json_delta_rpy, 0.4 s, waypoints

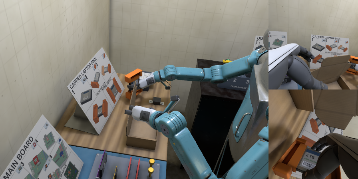R 686 -206 106, 75 -36 -55, 45 89 4, 64, tips 10 6 124, 22 84 125, 5 86 125. L 537 196 284, 12 -77 -62, -99 -14 -1, 80, tips 15 1 124, 21 -94 126, 4 -95 125. Base. Camera 390 929 939, 20 -78 -59, -95 -30 7

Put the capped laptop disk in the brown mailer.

{"right": {"position": {"x": -46.7, "y": 13.3, "z": 58.8}, "rotation": {"roll": 7.2, "pitch": 12.8, "yaw": -9.3}, "grip": 0.51, "thumb": {"thumb_x": 3.0, "thumb_y": 39.9, "thumb_z": -6.9}, "index": {"index_x": -1.4, "index_y": -25.2, "index_z": -4.2}, "middle": {"middle_x": -0.7, "middle_y": -14.1, "middle_z": -2.3}}, "left": {"position": {"x": 11.6, "y": 7.6, "z": -20.4}, "rotation": {"roll": -1.3, "pitch": -0.2, "yaw": 3.6}, "grip": 0.46, "thumb": {"thumb_x": -0.1, "thumb_y": -20.1, "thumb_z": -0.1}, "index": {"index_x": 0.0, "index_y": 17.8, "index_z": 0.0}, "middle": {"middle_x": 0.0, "middle_y": 19.3, "middle_z": 0.0}}, "base": {"forward": 0.1, "left": -0.1, "turn_left": 0.0}}
